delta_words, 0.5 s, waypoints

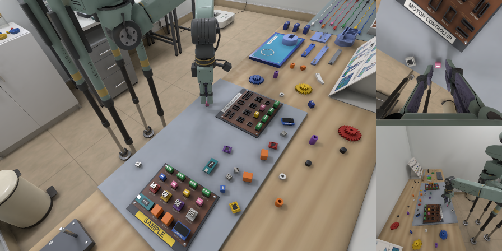R 18 508 586, 0 100 0, -8 0 -100, 27. Base. Camera 570, -8 75 66, 99 10 0

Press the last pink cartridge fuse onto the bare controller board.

R down 8 away 1 cw 1 B500500500
